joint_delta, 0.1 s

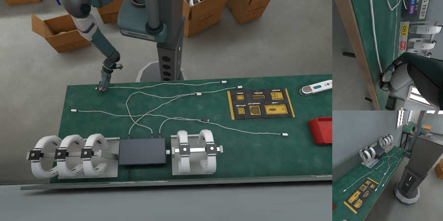R joints -67 71 121 -68 -60, 267 428 12, 67 25 -70, -35 94 0, 18, tips 15 24 124, 15 70 126, 6 44 75. Torso joints 716. Base. Camera -312 791 989, 12 -31 -94, -96 -27 -3

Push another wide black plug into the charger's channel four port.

R501509492498500501t500500500i500500500m500500500 B500500500
